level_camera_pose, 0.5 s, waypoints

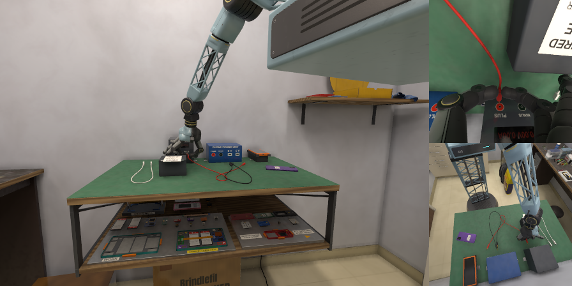R -140 203 1011, -12 96 27, -98 -7 -20, 4, tips 0 -16 158, 30 117 163, 0 11 160, -30 121 161. Camera 1076, 0 12 99, 100 -1 0
R465551503488596527402493480004t500500500i500500500m500500500r500500500

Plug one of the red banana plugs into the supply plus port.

R463551507488595528402493481000t500510494i500508493m500485492r500503497
